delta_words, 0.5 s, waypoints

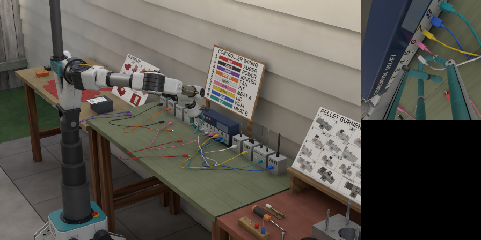R 124 1283 2802, 35 89 28, -72 45 -53, 38, tips 0 53 154, 16 9 203, -4 1 199. Base. Camera 1330, 0 40 92, 100 0 0

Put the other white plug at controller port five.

R right 1 up 2 away 2 tipaway 5 cw 1 tipright 9 close 15t500500500i494498499m505500498 B500500500
